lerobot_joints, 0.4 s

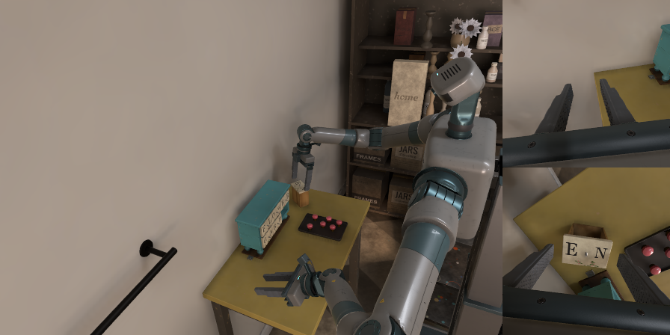R joints 50 35 -45 85 58 -96 -19, 686 -278 124, 9 12 -99, -79 61 0, 112. L joints 22 89 -64 139 -21 -52 -77, 512 428 230, 90 0 -43, 0 -100 0, 48. Torso joints 870. Base. Camera 54 1116 1199, 46 -71 -53, -87 -48 -11
{"right_j1.pos": 50.1, "right_j2.pos": 34.7, "right_j3.pos": -44.5, "right_j4.pos": 84.7, "right_j5.pos": 58.1, "right_j6.pos": -95.7, "right_j7.pos": -19.5, "right_grip.pos": 88, "left_j1.pos": 21.7, "left_j2.pos": 88.6, "left_j3.pos": -64.0, "left_j4.pos": 139.3, "left_j5.pos": -21.4, "left_j6.pos": -52.3, "left_j7.pos": -77.3, "left_grip.pos": 38, "t1.pos": 870.0, "forward.pos": 0.0, "left.pos": 0.0, "turn_left.pos": 0.0}

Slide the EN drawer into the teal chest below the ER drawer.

{"right_j1.pos": 49.0, "right_j2.pos": 34.1, "right_j3.pos": -44.9, "right_j4.pos": 83.4, "right_j5.pos": 57.2, "right_j6.pos": -93.8, "right_j7.pos": -20.2, "right_grip.pos": 88, "left_j1.pos": 21.7, "left_j2.pos": 88.6, "left_j3.pos": -64.0, "left_j4.pos": 139.3, "left_j5.pos": -21.4, "left_j6.pos": -52.3, "left_j7.pos": -77.3, "left_grip.pos": 38, "t1.pos": 870.0, "forward.pos": 0.1, "left.pos": 0.0, "turn_left.pos": 0.0}
